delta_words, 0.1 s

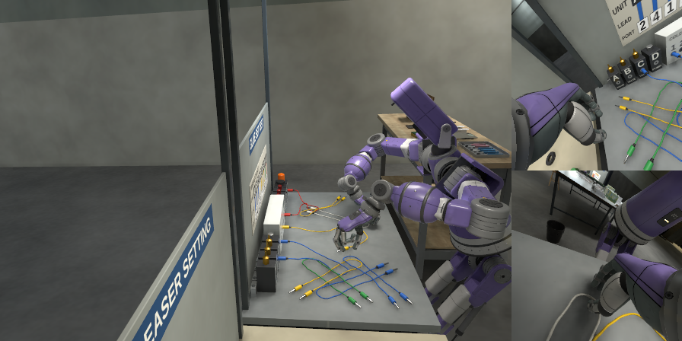R 509 872 1739, 3 100 5, 88 0 -47, 26, tips 15 27 124, 24 67 125, 7 67 125, -10 40 66. L 277 675 1166, -1 100 0, 100 1 5, 26, tips 15 -26 124, 23 -67 126, 6 -67 125, -10 -41 66. Base. Camera 899, -2 32 95, 100 5 0

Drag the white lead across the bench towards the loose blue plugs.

R right 1 down 10 away 2 tipaway 0 close 9t500504500i500495500m500495500r500500500 L right 0 open 1t500500500i500500500m500500500r500500499
